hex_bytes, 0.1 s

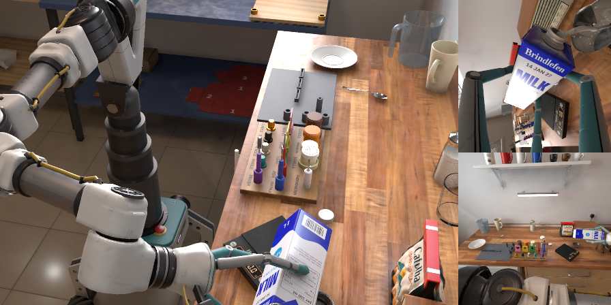R 89 714 542, 88 43 21, -48 85 23, 74, tips 0 -49 199, 29 26 198, -31 29 198. Base. Camera 1770, 0 63 77, 100 0 0

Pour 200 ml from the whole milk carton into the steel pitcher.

7FE7F3801800800800A90800800800800800800800800800800800800
